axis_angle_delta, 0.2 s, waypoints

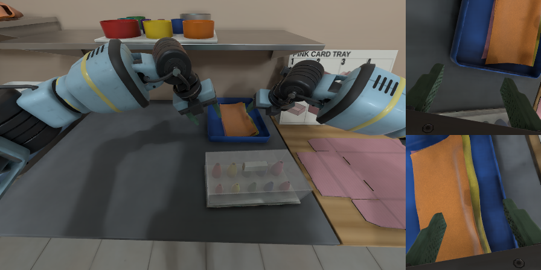R 667 -203 97, 60 9 -79, 1 -99 -10, 70. L 577 -2 126, 28 -37 -89, 3 -92 39, 70. Base. Head 2 44. Camera 215 2 395, 72 2 -70, 3 -100 0

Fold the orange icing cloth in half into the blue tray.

right position: -1.8 -0.2 0.7; rotation: -0.98 -0.12 0.15 1.8
left position: -0.8 3.1 0.2; rotation: 0.95 0.31 -0.05 0.7
base: 0.1 0.0 0.0
